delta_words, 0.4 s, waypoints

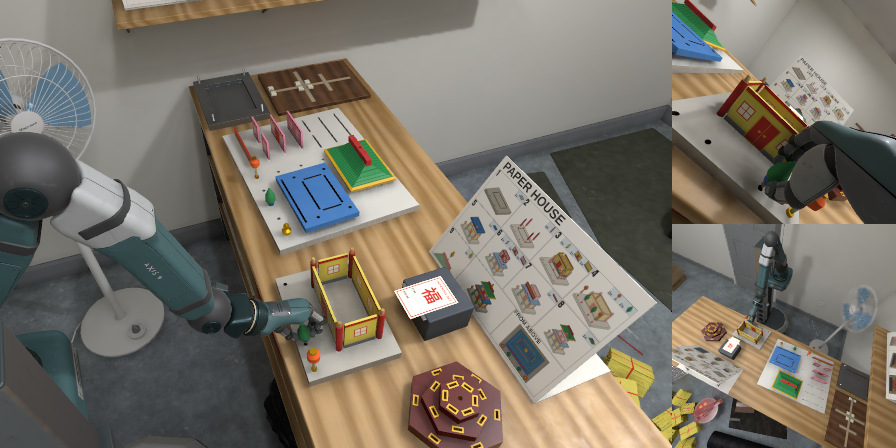R -57 859 531, 24 97 8, 92 -25 31, 21, tips 15 28 124, 24 64 125, 6 63 125. Base. Camera 928, 1 72 70, 100 -1 0

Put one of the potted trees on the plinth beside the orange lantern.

R right 1 down 2 tipnear 1 tipleft 3 close 15t500508498i500497499m500495498 B500500500
